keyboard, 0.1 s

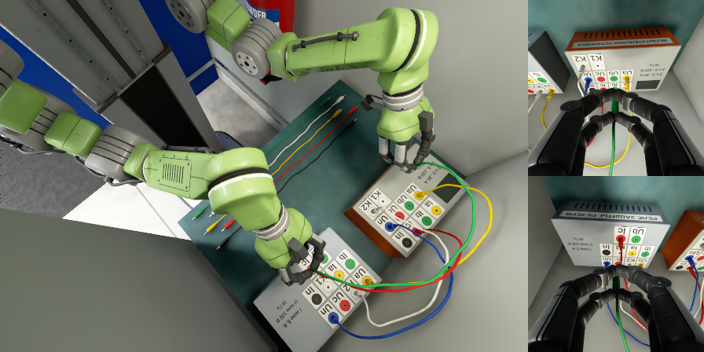R 46 507 -15, 37 84 -40, 69 4 72, 0, tips 18 -4 145, 18 5 145, -18 8 144, -18 -8 144. L 270 508 191, 37 84 -40, 77 -4 63, 0, tips 18 3 145, 18 -5 146, -18 -8 146, -18 7 146. Base. Camera 746, -6 95 30, 100 6 0

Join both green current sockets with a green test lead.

R> d15 r1 w11 e1 l1 L> a11 r1 s14 k1 q1
